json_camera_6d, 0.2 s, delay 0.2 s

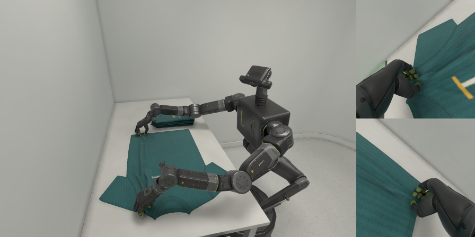R -262 121 1372, -2 88 48, -98 8 -17, 12, tips 17 39 120, 21 65 124, 4 69 124, -12 68 122, -28 70 109. L -144 409 852, -1 87 48, 98 -8 17, 12, tips 17 -39 120, 21 -64 124, 4 -68 124, -12 -68 122, -28 -70 109. Base. Camera 784, 0 -88 -48
{"right": {"position": [-0.262, 0.121, 1.372], "rotation": [0.188, 0.470, -0.862, -0.982, 0.077, -0.173], "gripper": 0.012, "thumb": [0.017, 0.039, 0.120], "index": [0.021, 0.065, 0.124], "middle": [0.004, 0.069, 0.124], "ring": [-0.012, 0.068, 0.122], "little": [-0.028, 0.070, 0.109]}, "left": {"position": [-0.144, 0.409, 0.852], "rotation": [-0.193, -0.477, 0.857, 0.981, -0.084, 0.174], "gripper": 0.012, "thumb": [0.017, -0.039, 0.120], "index": [0.021, -0.064, 0.124], "middle": [0.004, -0.068, 0.124], "ring": [-0.012, -0.068, 0.122], "little": [-0.028, -0.070, 0.109]}, "base": [0.000, 0.000, 0.000]}

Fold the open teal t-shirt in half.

{"right": {"position": [-0.260, 0.124, 1.376], "rotation": [0.187, 0.471, -0.862, -0.982, 0.083, -0.168], "gripper": 0.038, "thumb": [0.015, 0.019, 0.124], "index": [0.021, 0.073, 0.125], "middle": [0.004, 0.073, 0.125], "ring": [-0.012, 0.073, 0.122], "little": [-0.028, 0.075, 0.109]}, "left": {"position": [-0.143, 0.413, 0.853], "rotation": [-0.194, -0.476, 0.858, 0.981, -0.092, 0.170], "gripper": 0.038, "thumb": [0.015, -0.019, 0.125], "index": [0.021, -0.073, 0.125], "middle": [0.004, -0.073, 0.125], "ring": [-0.012, -0.073, 0.122], "little": [-0.028, -0.074, 0.109]}, "base": [0.000, 0.000, 0.000]}
